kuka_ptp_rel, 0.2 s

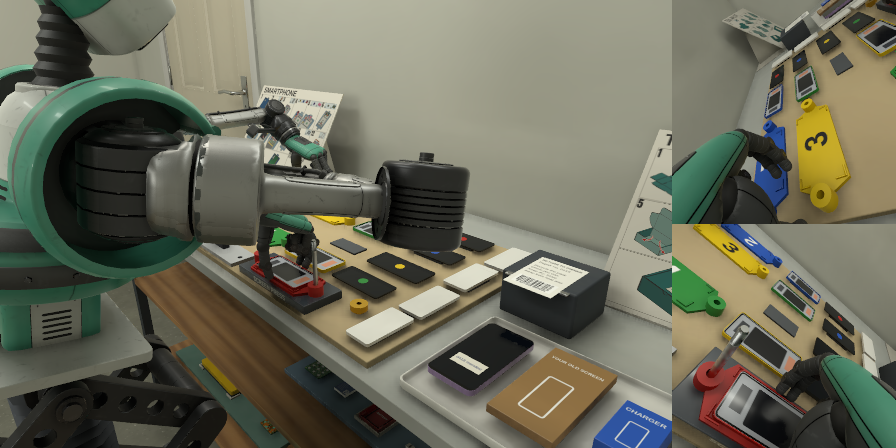R joints 91 35 -96 141 40 -100 104, 354 -28 48, 0 -1 -100, 100 -1 0, 56, tips 15 9 124, 24 81 126, 7 81 126, -10 43 56, -22 42 51. L joints 85 36 -64 35 116 -81 -84, 655 290 58, 5 -16 -99, -26 95 -17, 51, tips 15 -14 125, 24 -79 126, 7 -80 126, -10 -41 66, -22 -39 59. Torso joints 193. Base. Camera -77 -699 437, 59 72 -37, 77 -64 -3

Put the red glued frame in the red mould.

R: GRIP(63.1)
R: SET_thumb({thumb_x 0.0, thumb_y -2.5, thumb_z 0.0})
R: SET_index({index_x 0.1, index_y 4.9, index_z 0.1})
R: SET_middle({middle_x 0.0, middle_y 4.9, middle_z 0.1})
R: SET_ring({ring_x 0.1, ring_y -1.2, ring_z 2.1})
R: SET_little({little_x -0.4, little_y -1.0, little_z 1.1})
L: GRIP(50.6)
